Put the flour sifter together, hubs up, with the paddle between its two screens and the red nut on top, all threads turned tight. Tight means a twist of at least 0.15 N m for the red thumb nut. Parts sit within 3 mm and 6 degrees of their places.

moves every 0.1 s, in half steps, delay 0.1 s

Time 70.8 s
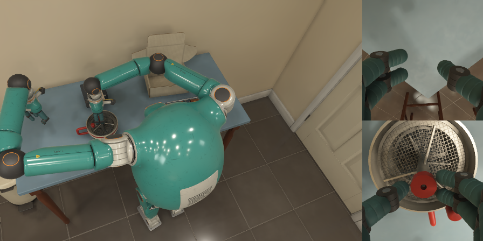C558 R437798431500600500531500405029t500477646i512522646m488523647e502737466 L380772407498600501589503455032t500525646i512476647m488476647e396721333

R498500500500388500500
R498500498500390500500
R500500498500390502500t500503500i500498500m500497500e500498500
R500500500500390502500t500505500i500499500m500495500
R500500500500392500500t500505500i500499500m500495500
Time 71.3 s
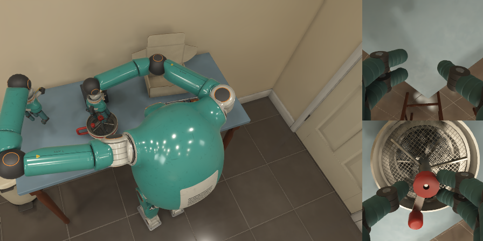C558 R436798430500600500598500479028t500477646i512523647m488522647e502737465 L380772407498600501589503455032t500525646i512476647m488476647e396721333

R500502500500426500500t500505500m500499500
R498500500500468500500t500505500m500501500
Rt500505500
R500500500t500501499i500498499m500498499
Rt500504498i500494498m500494498
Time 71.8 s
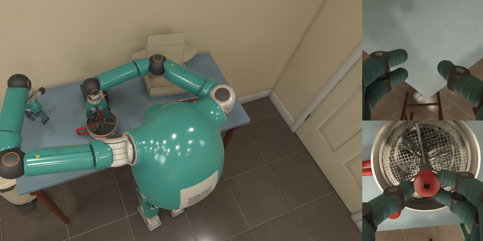C558 R436798430500600500594500533020t500484646i512523647m488520647e502738465 L380772407498600501589503455032t500525646i512476647m488476647e396721333

Rt500508496i500491497m500491497
R500500500500504500500t500510496i500490498m500491498
R500500502500538500500t500507498i500494499m500495499
R500500502500582500500e500494502
R500502502500604500500
R500502502500610500500t500507497
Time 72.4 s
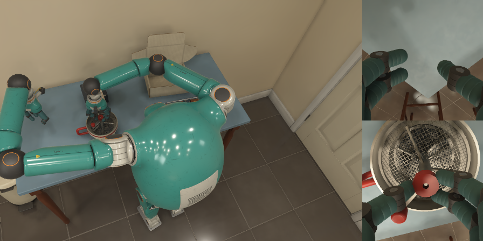C558 R436798430500600500600500503018t500484645i512521646m488517646e502737465 L380772407498600501589503455032t500525646i512476647m488476647e396721333

R502504502500612498500
R504504501500612498500t500509496i500494498m500495498e500498500
R504504501500610500500t500510496i500493498
R502504500500610500500i500492498m500495498
R502504498500612500500t500510496e500500502
